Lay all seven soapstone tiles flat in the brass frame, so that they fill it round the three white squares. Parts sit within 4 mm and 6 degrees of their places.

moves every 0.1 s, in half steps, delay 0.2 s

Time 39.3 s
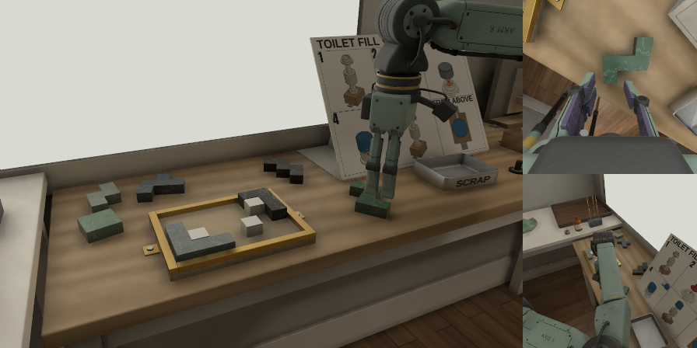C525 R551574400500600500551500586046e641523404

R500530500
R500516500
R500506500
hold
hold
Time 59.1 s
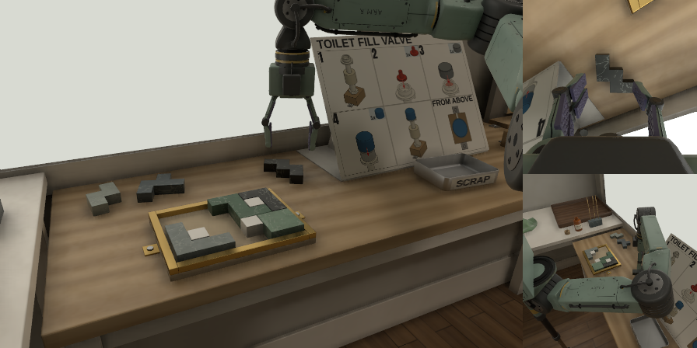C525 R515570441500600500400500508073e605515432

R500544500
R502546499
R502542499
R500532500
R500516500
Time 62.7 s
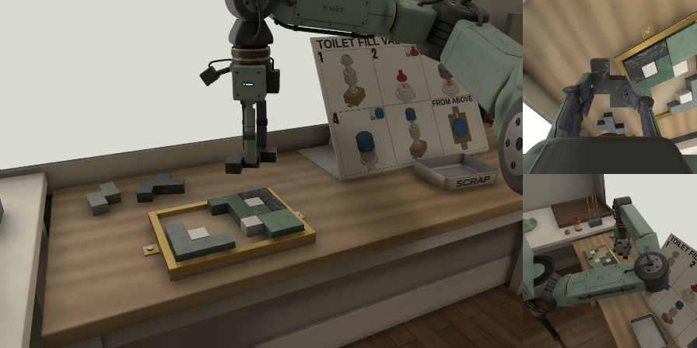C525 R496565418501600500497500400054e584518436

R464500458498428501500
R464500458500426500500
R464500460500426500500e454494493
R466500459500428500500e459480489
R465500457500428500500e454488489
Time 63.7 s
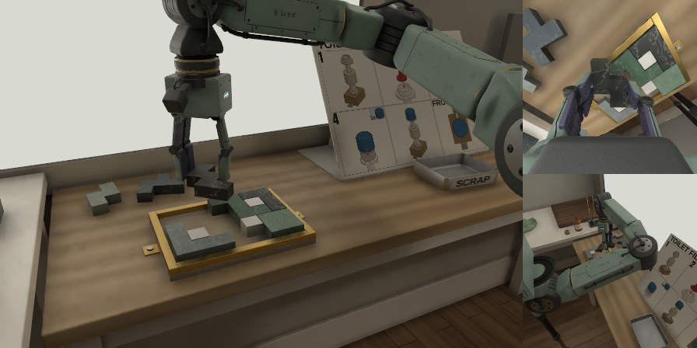C525 R477566396500600499597500475054e559520434

R468516462500432500500
R473520469500438500500
R484522481500458500500
R493520490500476500500
R498512496
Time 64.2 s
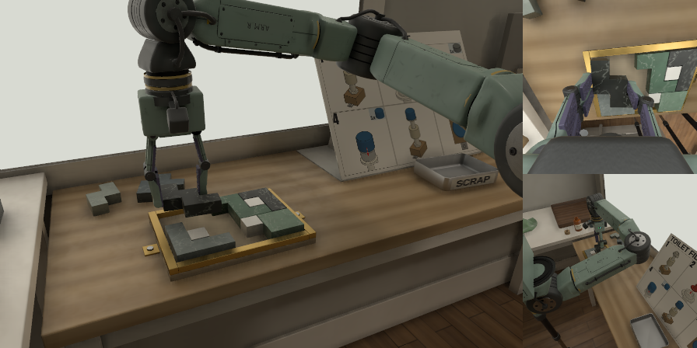C525 R469570387500600500594500535054e547524430

hold
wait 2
R501502502
R501506502
R501508502
R500510500
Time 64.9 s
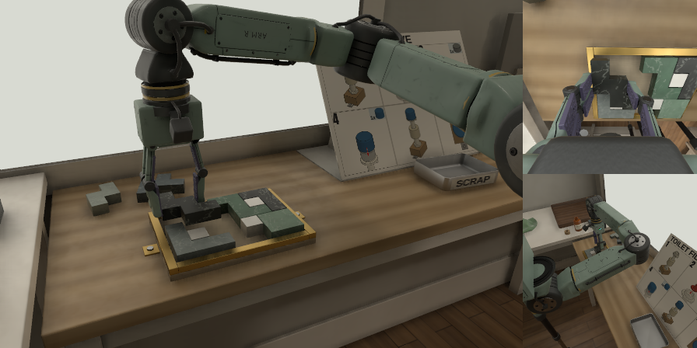C525 R468573386500600500591500540054e546526430

R500510500
R500510500
R500510500
R500510500
R500510500
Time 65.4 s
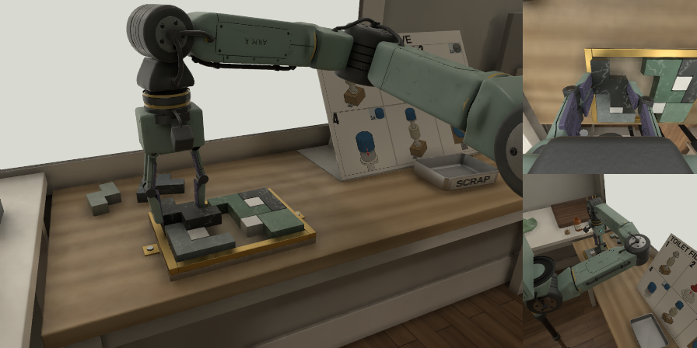C525 R468576386500600500591500540054e546527430

R502510499
R502510499
R500510500
hold
hold
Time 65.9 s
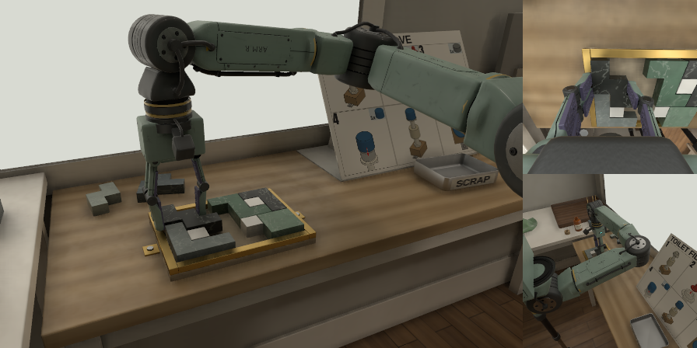C525 R469579386500600500591500540054e546529431

R500502500500498500514
R500502500500498500508
hold
hold
hold
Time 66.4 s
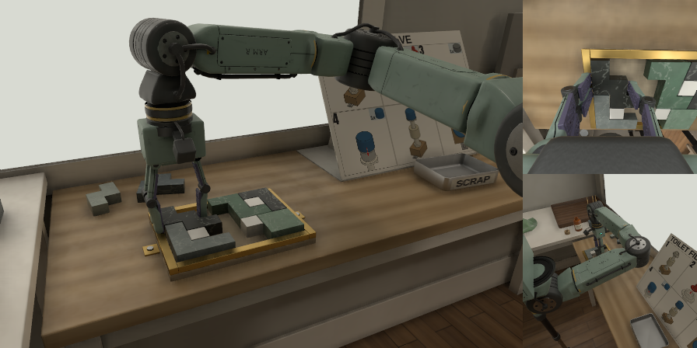C525 R469580386500600500591500541061e546529431

hold
R499474503500500500536
R495450512500502500500
R482444545500512500500
R466454581500522500500
R456478611500528500500
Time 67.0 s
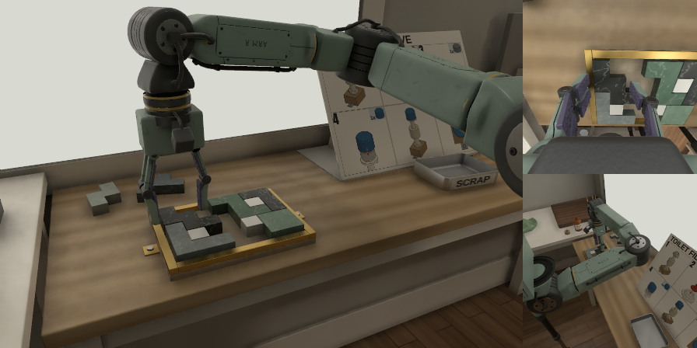C525 R468575387500600500591500541067e546527430

R454500614500528500500
R456510609500528500500
R462510590500522500500
R473508567503514501500
R481506547503510501500
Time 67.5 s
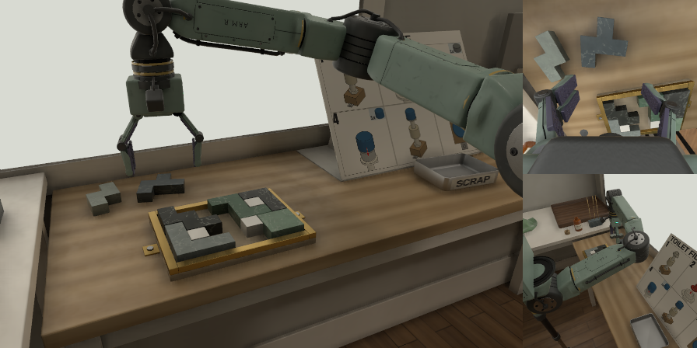C525 R457569413500600499598500519099e545524429

R489504523
hold
hold
R500500500
R500502500
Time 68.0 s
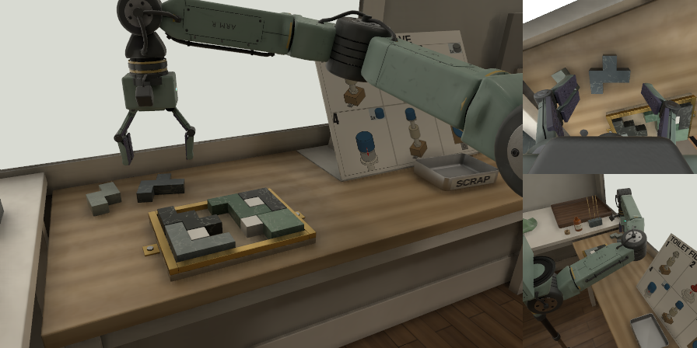C525 R453571423500600500599500511099e542524428

R500516500
R500532500
R500544500
R500546500
R499540498
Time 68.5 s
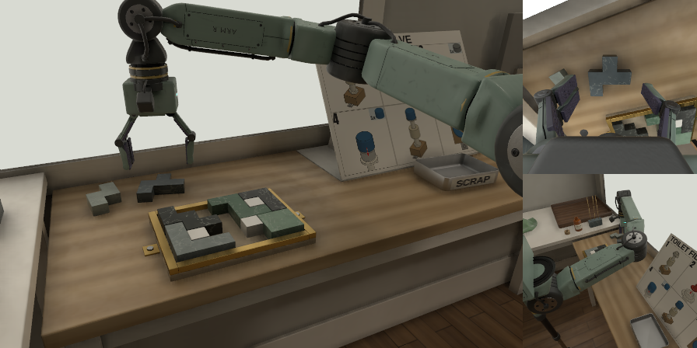C525 R453574423500600500599500511099e542526428

R500532500
R500518500
hold
hold
R500500500500500500473
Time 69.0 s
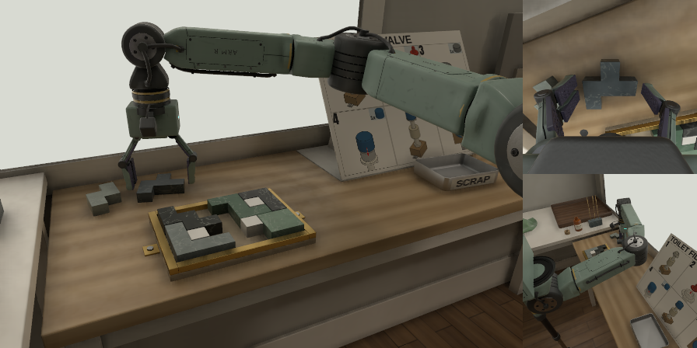C525 R453583423500600500599500511099e543531429

R500500500
hold
hold
hold
hold
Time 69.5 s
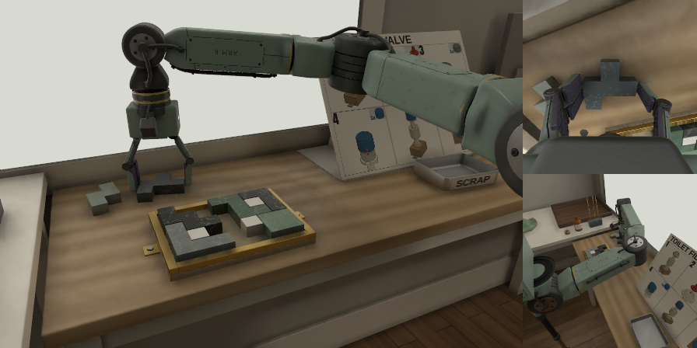C525 R453583423500600500599500511083e543531429

hold
hold
hold
hold
R500476500
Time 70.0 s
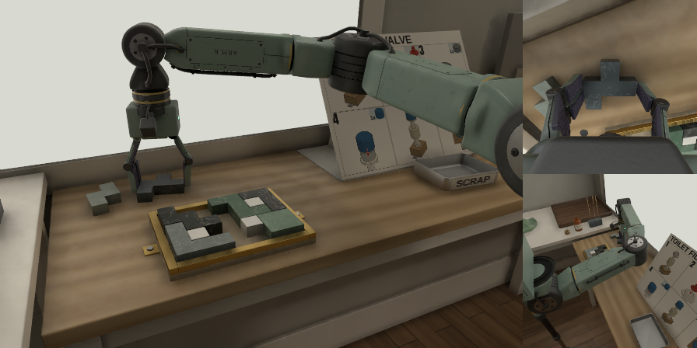C525 R453583423500600500599500511083e543531429

R502452499500498500500
R506434495501486502500e504474498
R518432487500470500500e512476501
R546440466500450500500e535476512
R575448443500436500500e563460518
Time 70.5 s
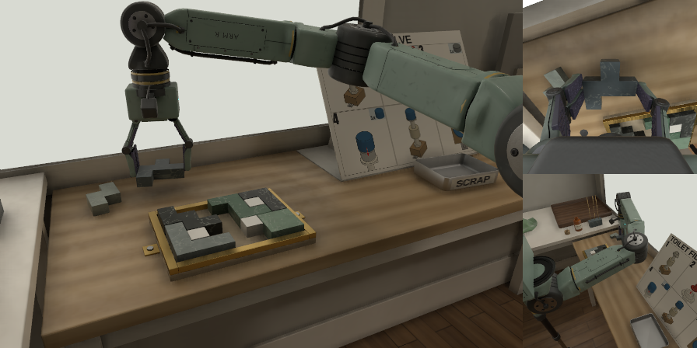C525 R454573422500600500598500518082e543527429

R596472428500428500500e578466522
R602492423499426498500e578488522
R602504423498426496500e571496518
R600504426498428496500e570480510
R587504437496440497500e559484507
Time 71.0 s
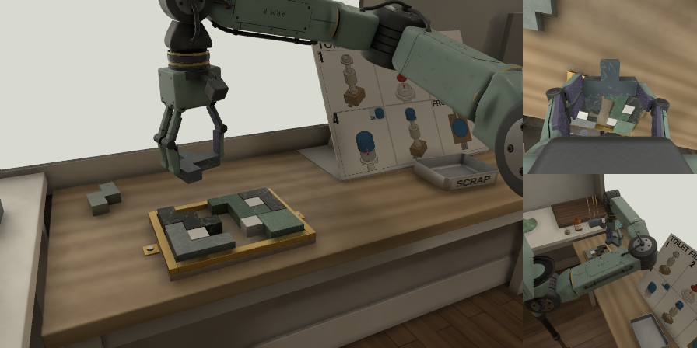C525 R475565407499600501571500570082e559520434

R575502443497448499500
R554502460497466499500
R534502474499482498500
R518500487499492498500
R506500495
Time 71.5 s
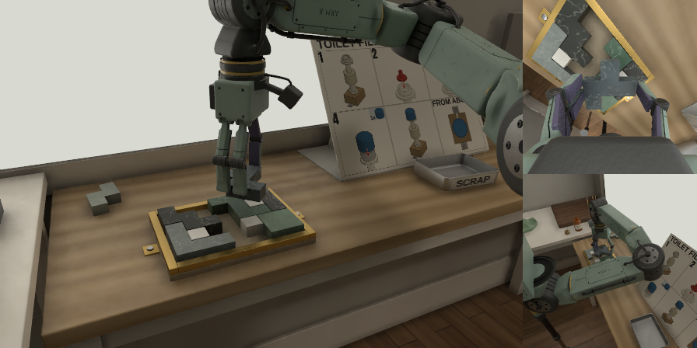C525 R494566393499600500533500594082e573519436

hold
hold
hold
B501505500
B504515500
B508525500
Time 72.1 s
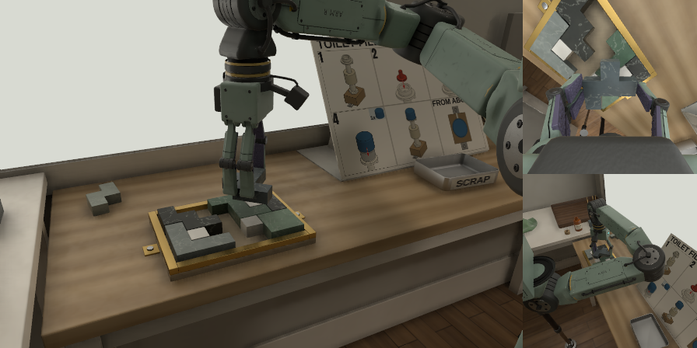C525 R496566392500600500531500595082e574519436

R497500499499500498500 B510531501
B511533501
B510531500
B507524500
B504514500
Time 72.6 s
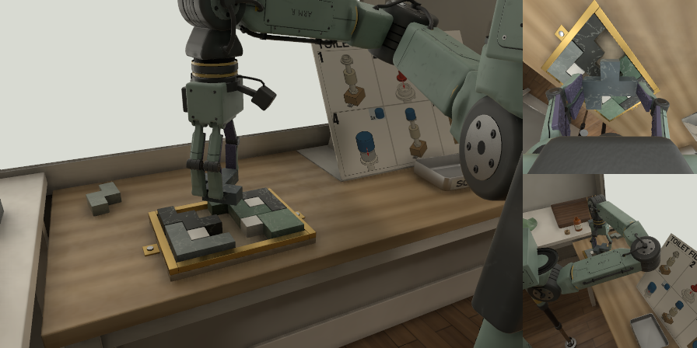C525 R483566391500600500531500595082e560519435

hold
hold
hold
hold
hold
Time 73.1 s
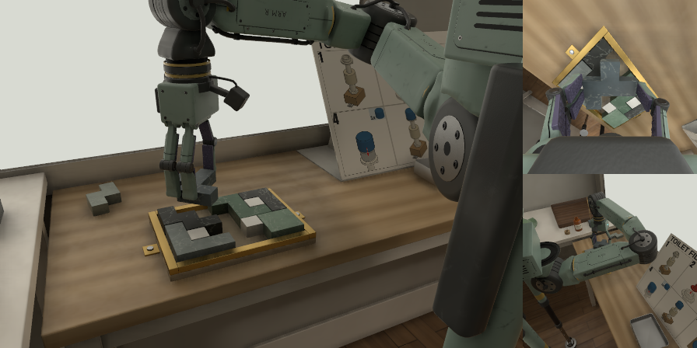C525 R476566390500600500531500595082e553519435

hold
R513498491500482500500
R530498479500462500500
R545502469500444500500
R551506464500432500500
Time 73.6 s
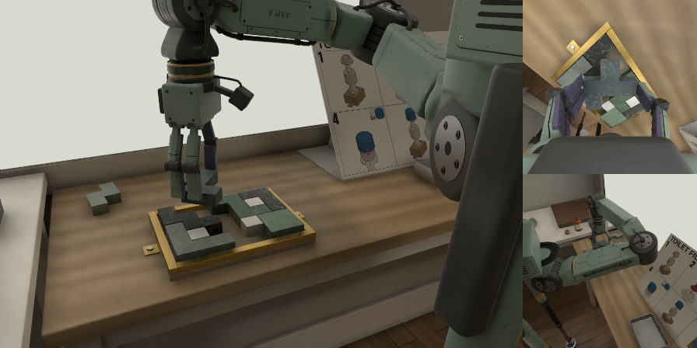C525 R478566389500600500523500597082e554520435

R548518465500430500500
R541528471499436498500
R524530481499456498500
R511524490499476498500
R503514496500490500500
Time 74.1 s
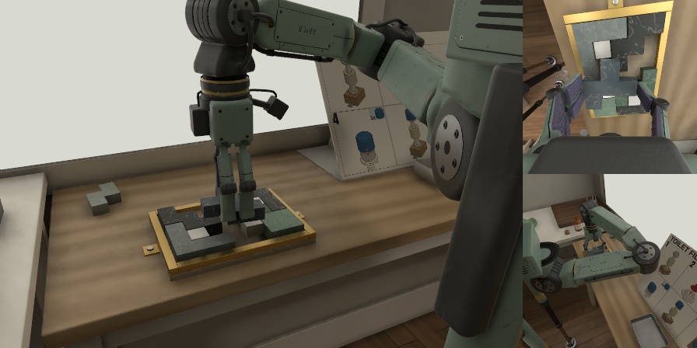C525 R489571381500600500466500594082e558527437

hold
hold
hold
R500502500
R503506501
R503508501
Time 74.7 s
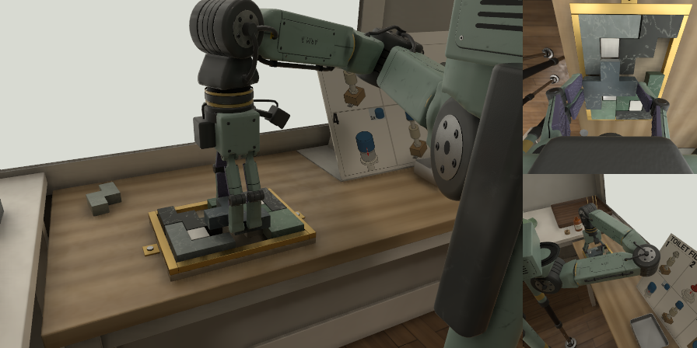C525 R490574380500600500460500592082e558530437

R500510500
R500510500
R500510500
R500510500
R500510500
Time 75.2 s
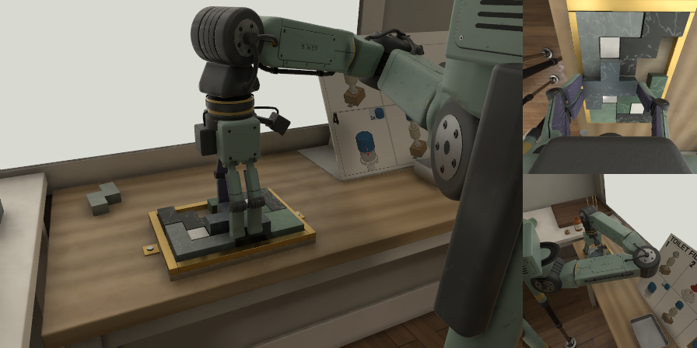C525 R490576380500600500460500592082e559532437

R500510500
R500510500
R500510500
R501512502
R501510502500502500500
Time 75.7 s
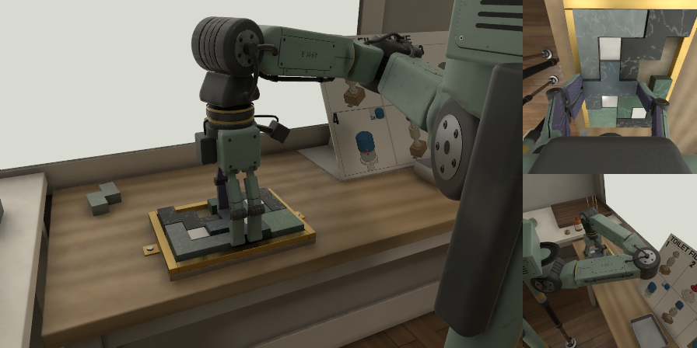C525 R490579380500600500460500592082e559533437

hold
hold
R500502500500500500514
R500502500500500500508
hold
hold
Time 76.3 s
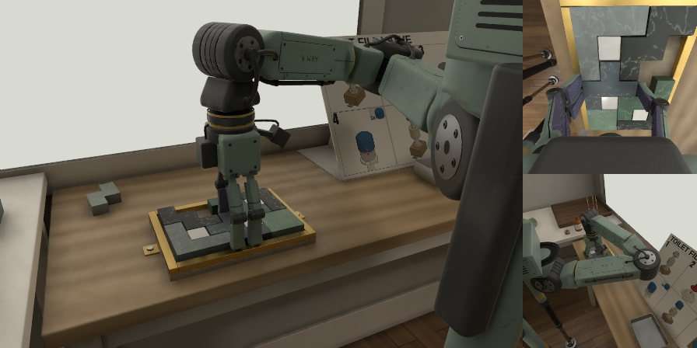C525 R490581380500600500460500592083e559534437

hold
hold
R500476500
R496454502500502500500
R482442509500514500500
R464448518499530498500
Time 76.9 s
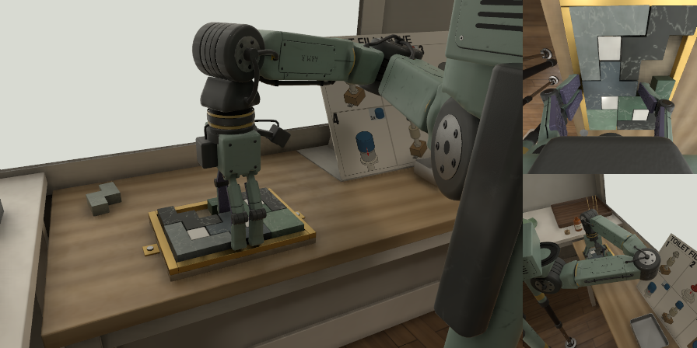C525 R490579380500600500460500592091e559533437

R434462533499550498500
R409478547500564500500
R393490555500572500500
R391500558501574502500
R389504559501574502500
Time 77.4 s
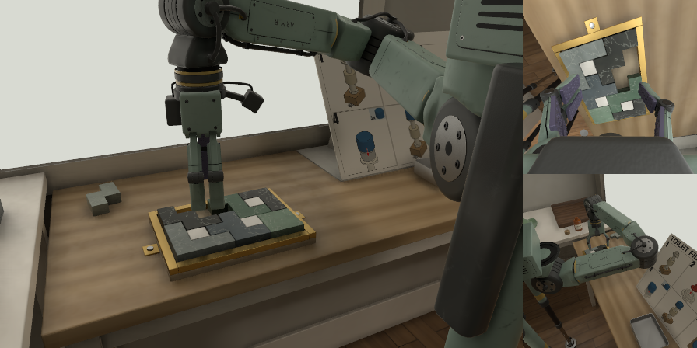C525 R477568387501600500493500600091e551524436

R389504559501574502500
R388504557503574501500
R391504556503572501500
R406504549504562503500
R418502542502552504500
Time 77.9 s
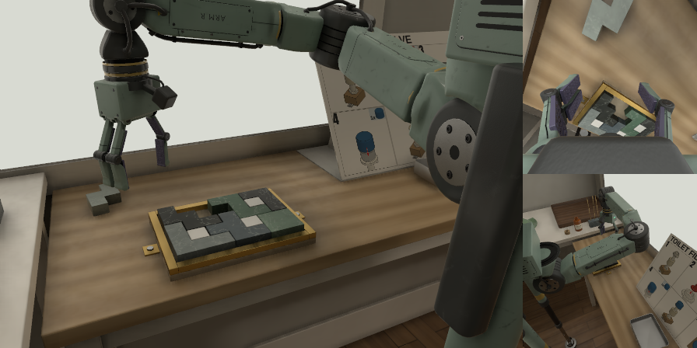C525 R448568402501600499557500582091e533520430

R442502531502534504500
R463502520503520501500
R481502512503510501500
R493502504
hold
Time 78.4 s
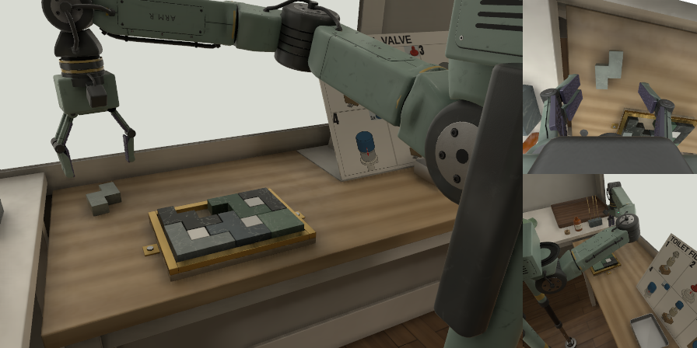C525 R430568411501600499584500554091e518519424

hold
R500516500501500502482
R500534500
R500546500
R500546500
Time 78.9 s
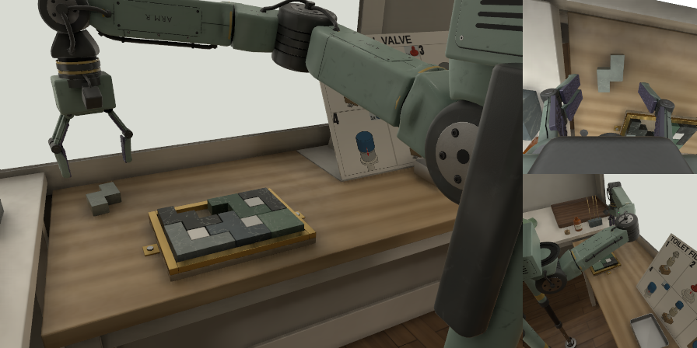C525 R429569412500600500585500553091e518520424

R500540500
R500532500
R502518499
hold
R500500500
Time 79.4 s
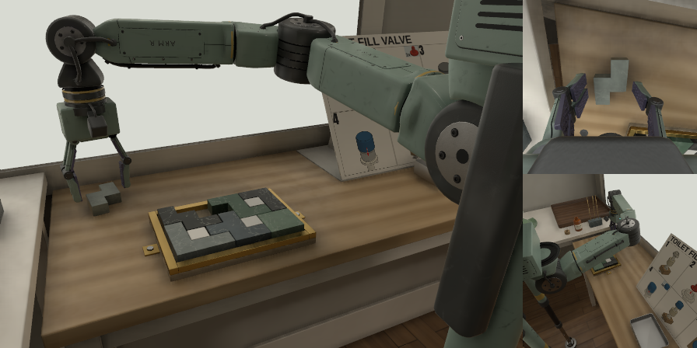C525 R429580412499600500585500553073e519525425

hold
R500500500500498500470
hold
hold
hold
hold
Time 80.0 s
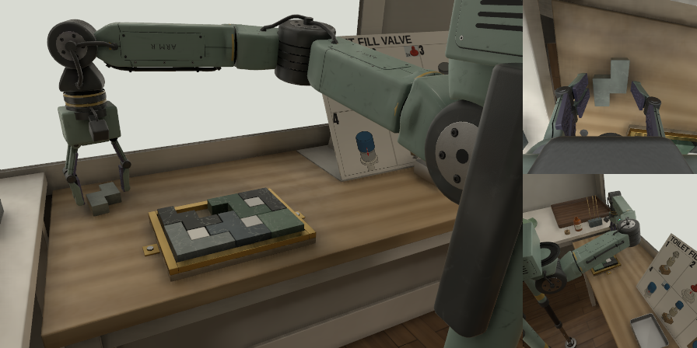C525 R429581412499600500585500553065e519525425

hold
hold
hold
hold
hold
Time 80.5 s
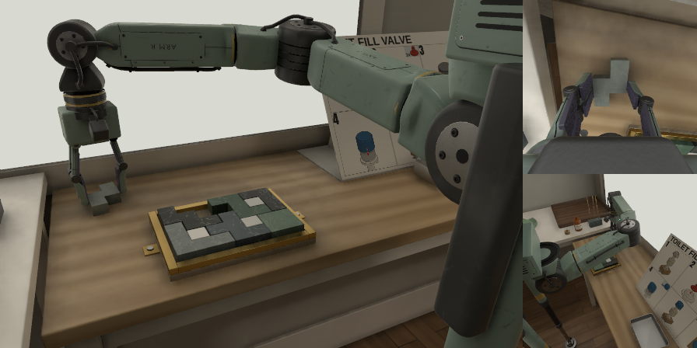C525 R429581412499600500585500553055e519525425

R500476500
R500454500500504500500
R504444498500514500500
R513450496500528500500
R534452488500548500500
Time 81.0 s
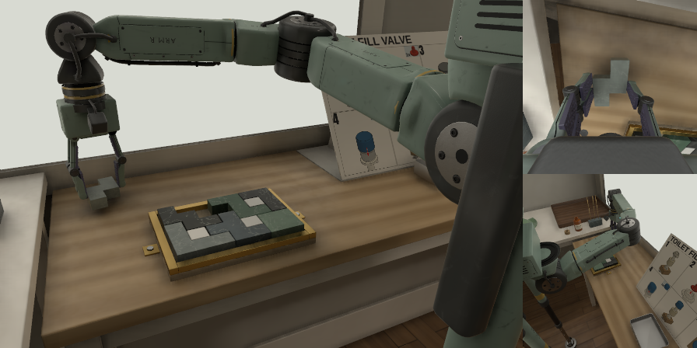C525 R429577412499600500585501552055e519523425

R555456480500564500500
R567470474499572498500
R571486472497570499500
R576496469497572499500
R578500468499572498500
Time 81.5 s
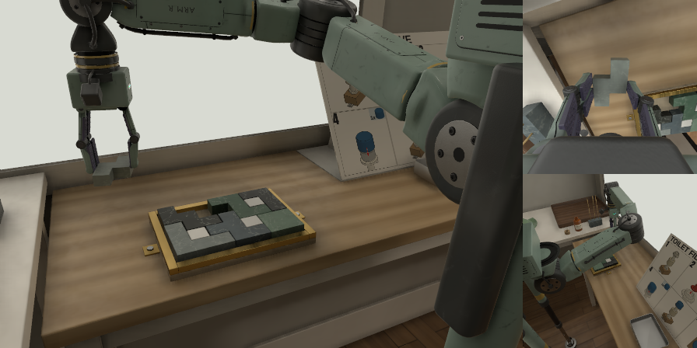C525 R439566408499600501599501510055e527515427

R578502468499572498500
R576502469497572499500
R575504472497572499500e560502513
R574508470499572498500e557508512
R569516473499568498500
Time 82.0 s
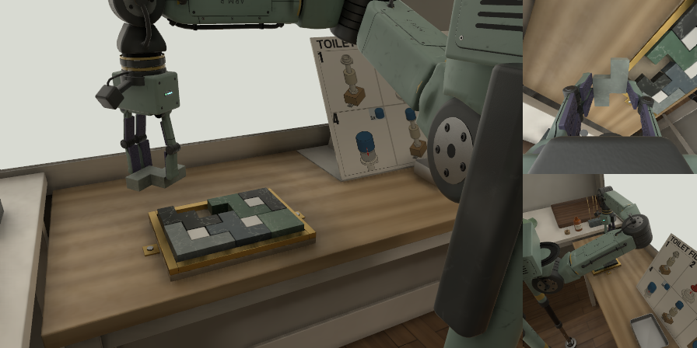C525 R459566400499600501585501447055e545508430

R559520475499560498500
R539522485500542500500
R521522492498522501500
R507514496497508499500
hold
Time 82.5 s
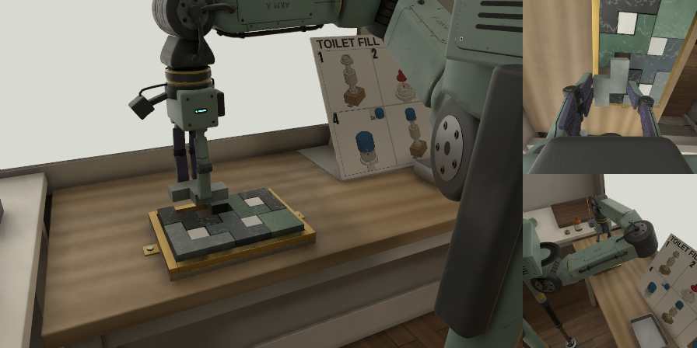C525 R476570394500600501544501410055e558507431

hold
hold
R500500500
R500504500
R500508500
R500510500
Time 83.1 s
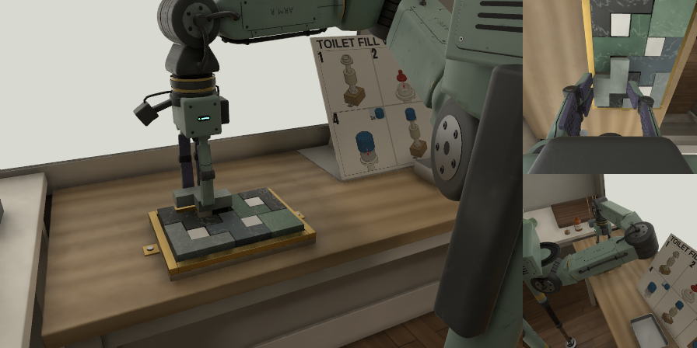C525 R476572393500600500541500409055e558508432

R500510500
R500510500
R500510500
R500510500
R500510500
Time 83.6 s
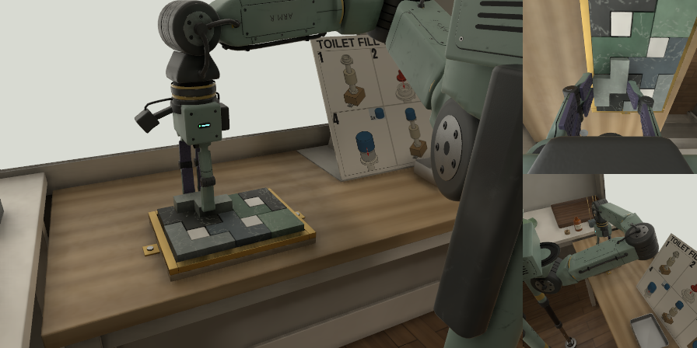C525 R477575393500600500541500409055e558509432

R500510500
R500508500
hold
hold
hold
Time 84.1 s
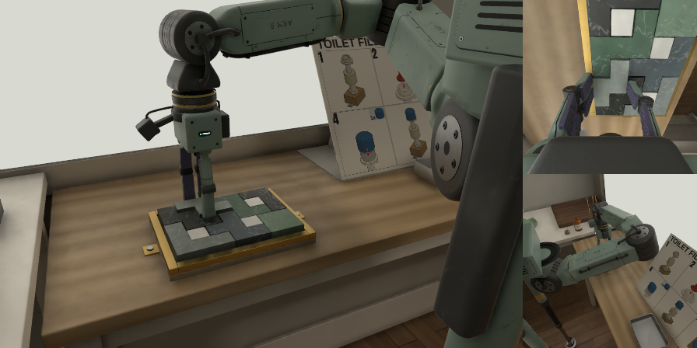C525 R477577393500600500541500409055e558510432

R500500500500500500515
R500500500500500500508
hold
hold
hold
hold
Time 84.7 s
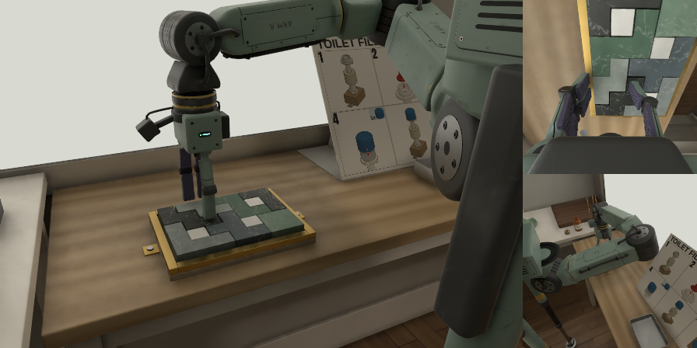C525 R477578393500600500541500409063e558510432

R500476500500500500540
R502450499500500500540e504486496
R509422491501500502540e504500500
R518406482500500500540e507490496
R527412473500500500533e511474490
R532426466e513468487
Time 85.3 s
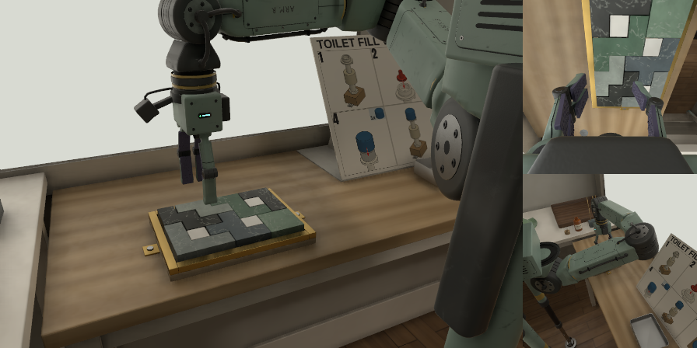C525 R477568393500600500541500409077e559509432

R530450470
R521470479
R511486490
R504496496
hold
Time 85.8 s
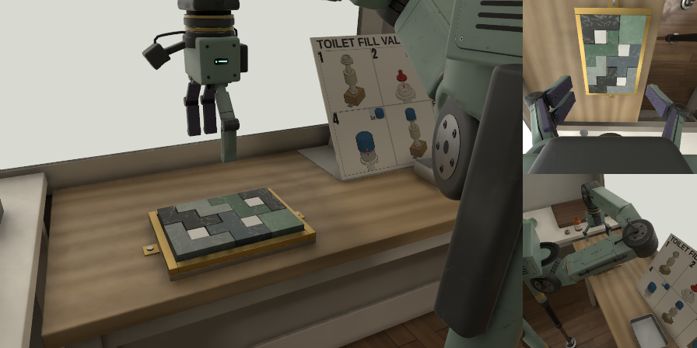C525 R484551386499600500541501409110e563503430

hold
hold
hold
hold
hold
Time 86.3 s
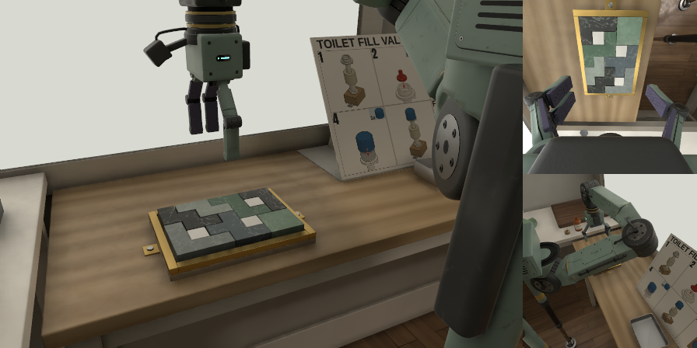C525 R485551385500600500541500409110e563503430

hold
hold
hold
hold
hold
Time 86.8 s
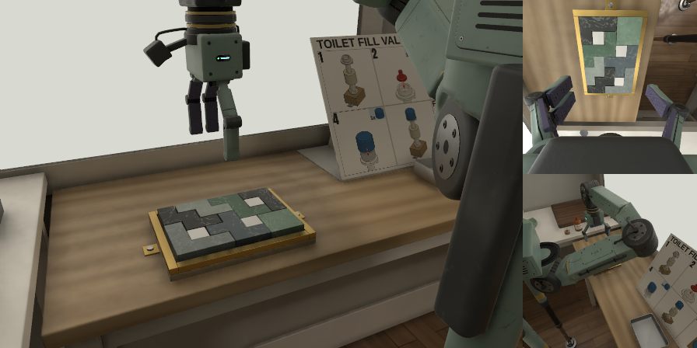C525 R485551385500600500541500409110e563503430

done
